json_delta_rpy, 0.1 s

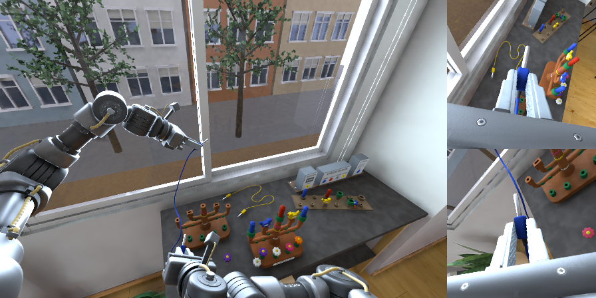R 351 190 318, 58 54 -61, 29 -84 -46, 15. L 645 246 481, 51 -57 -64, -71 -70 6, 14. Base. Camera 136 21 842, 80 19 -57, 24 -97 0

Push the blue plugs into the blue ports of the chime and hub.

{"right": {"position": {"x": 13.6, "y": -14.8, "z": 12.4}, "rotation": {"roll": -1.0, "pitch": -1.6, "yaw": -1.0}, "grip": 0.00}, "left": {"position": {"x": -3.7, "y": -1.6, "z": 1.0}, "rotation": {"roll": -0.3, "pitch": 0.4, "yaw": 1.2}, "grip": 0.00}}
